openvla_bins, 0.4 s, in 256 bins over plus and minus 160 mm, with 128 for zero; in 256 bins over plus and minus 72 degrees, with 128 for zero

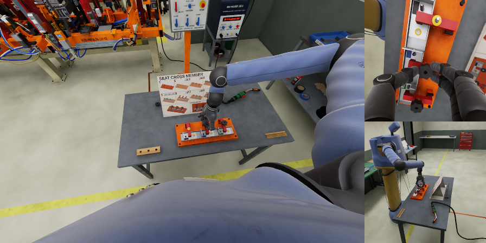R 161 18 857, 0 53 85, -30 -81 50, 26, tips 0 -26 176, 15 21 178, -15 23 178. Base. Head -8 58. Camera 844, 0 -53 -85

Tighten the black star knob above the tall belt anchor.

128 128 128 128 99 81 62 128 121 129 128 135 129 128 135 129 128 128 128 128 128
